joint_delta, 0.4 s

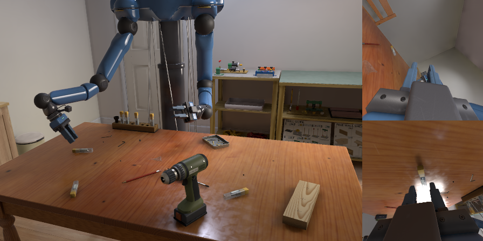R joints 35 34 58 25 -110 57, 526 -422 824, -4 50 -87, -100 -6 1, 34. L joints 1 -15 99 114 -48 -53, 489 71 940, 71 -67 23, -50 -26 82, 28. Torso joints 656. Base. Camera 1847 228 1367, -94 -9 -32, -8 100 -3

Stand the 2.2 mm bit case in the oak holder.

R503508429491557470500 B500500500
